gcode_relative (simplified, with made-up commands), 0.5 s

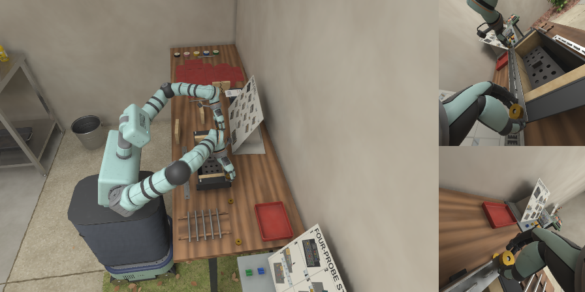R 576 -111 995, 0 0 -100, 40 -92 0, 29, tips 12 18 104, 20 60 105, 6 60 105. L 574 230 995, 0 0 -100, -39 92 0, 29, tips 13 -18 104, 20 -60 106, 5 -60 105. Base. Camera 432 -904 2026, 9 69 -72, 99 -13 0

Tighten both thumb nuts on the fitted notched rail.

T1 G91 G1 X-0.7 Y0.5 Z-0.3 A0.1 B0.6 C32.6 S29.6
T2 G91 G1 X-0.7 Y0.4 Z-0.5 A0.4 B0.1 C33.2 S29.6
